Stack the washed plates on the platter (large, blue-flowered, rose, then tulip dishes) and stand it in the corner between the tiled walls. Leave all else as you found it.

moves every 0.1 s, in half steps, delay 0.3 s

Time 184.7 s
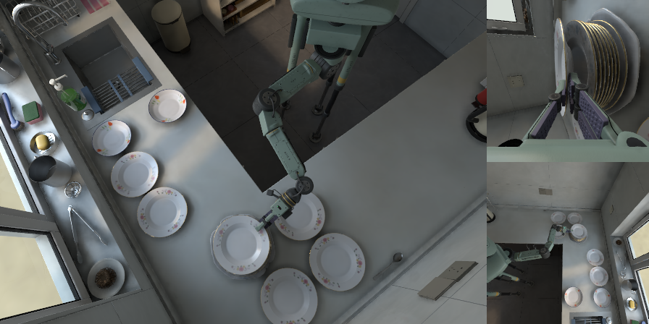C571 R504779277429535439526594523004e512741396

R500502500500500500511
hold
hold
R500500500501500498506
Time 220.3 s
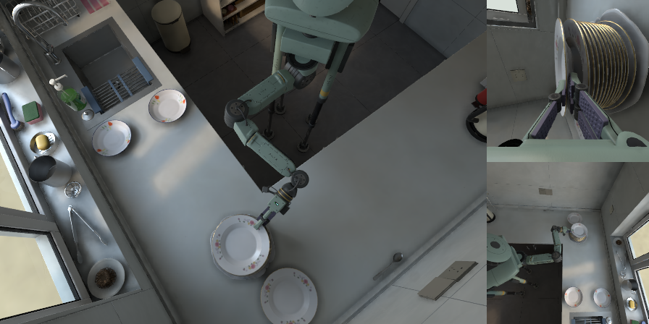C571 R503774279434534433523594525004e482744386

R500500500501500498506
R497496498510500490500
R496492495522500478500e502486501
R496492495526500473500e503486499
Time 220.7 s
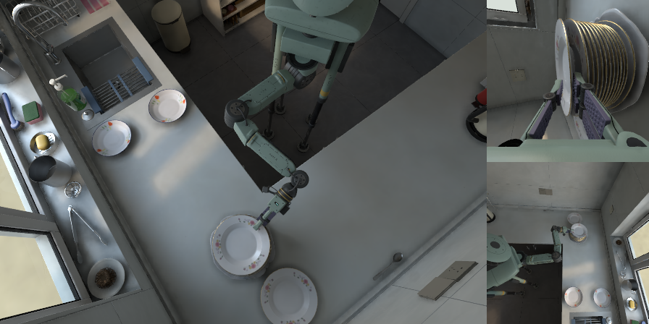C571 R503774279435535433524594525019e482744386

R497498496527500472500e505492496
R498502499530500471500
R500500500526500473500
R508498507516500484500
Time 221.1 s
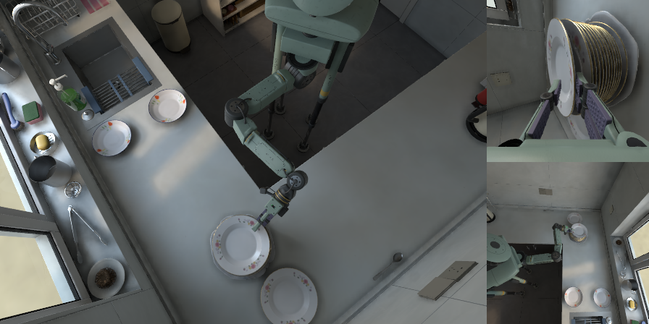C571 R502773278443557441539582541024e483742386

R515498515
R521496521
R523494524
R533494535e496490507
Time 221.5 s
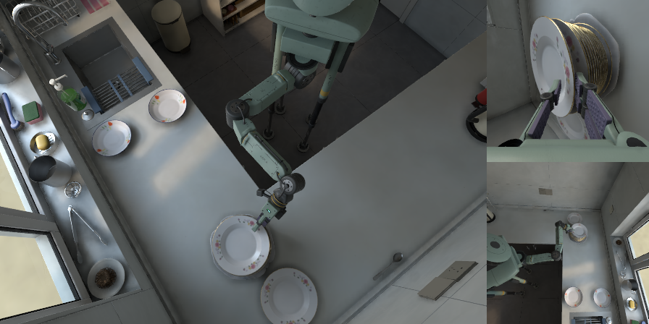C571 R503773279451571449549571551024e484742385

R547494540500500500495e500486504
R567496524496496503500e509492491
R582502498493490505500e524498474
R581512465486482508500e527508467
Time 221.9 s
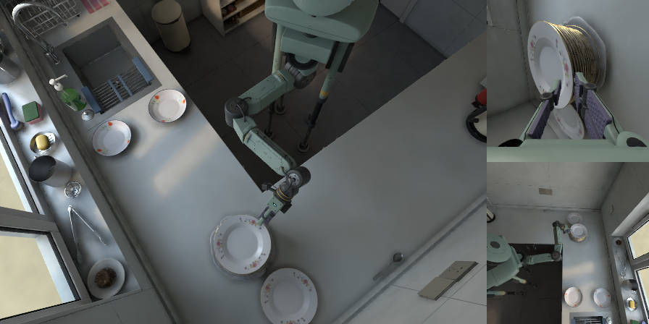C571 R510772286450570449549571551024e483740386

R572522442480478512500e528516466
R558530434477476512500e523522472
R550532434477474512500
R541534438477472512500
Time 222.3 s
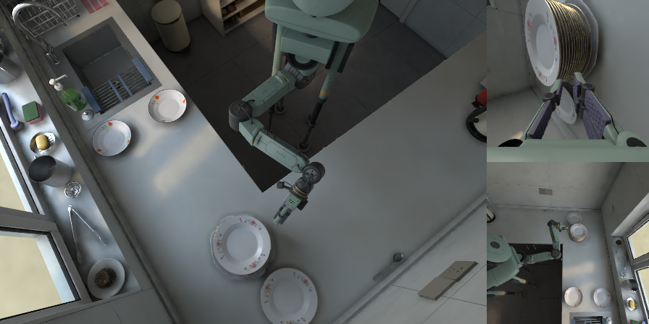C571 R525773283452564439541577549019e487740382

R535534437474472513500
R532542435474472513500
R529548432476474514500e513544484
R525560431477474512500e516546484
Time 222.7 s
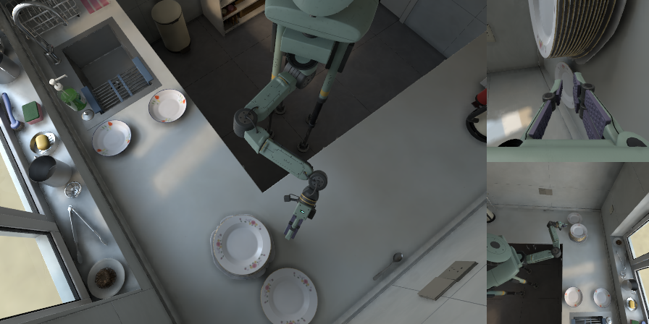C571 R535780269460548422525588541019e491745377

R520566436481478510500
R510564449487484507500
R503552465494490503500
R497528485
